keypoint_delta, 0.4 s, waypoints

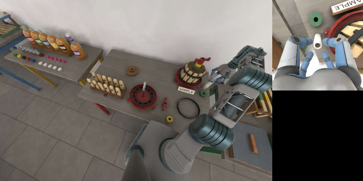R 653 618 446, 0 100 0, -16 0 99, 51, tips 0 -35 158, 34 0 158, 0 35 158, -35 0 158. Base. Head 36 61. Camera 752, 0 88 48, 100 0 0

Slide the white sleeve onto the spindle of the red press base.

R500528501499500506501500493t500506500i495500500m500495500r505500500 E500500
